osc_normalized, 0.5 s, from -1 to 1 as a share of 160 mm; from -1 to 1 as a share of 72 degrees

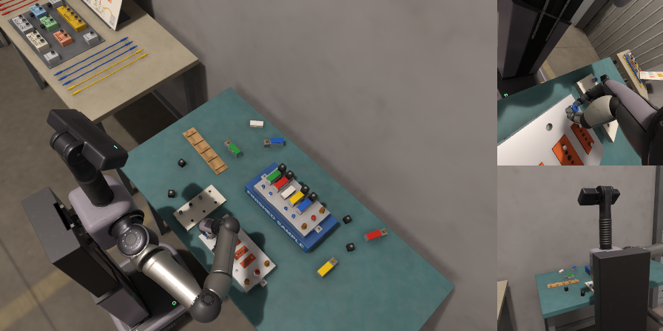R 295 -171 902, -2 -4 -100, -36 93 -3, 4, tips 13 27 104, 14 49 105, 5 37 53, -8 36 47. Base. Camera 65 -663 2323, 33 39 -86, 81 -59 4

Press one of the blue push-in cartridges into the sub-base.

[0.000, 0.000, -0.007, 0.000, 0.000, 0.000, 1.00, 0.011, 0.024, -0.008, 0.005, -0.023, -0.012, 0.000, 0.000, 0.000, 0.000, 0.000, 0.000, 0.000, 0.000, 0.000]
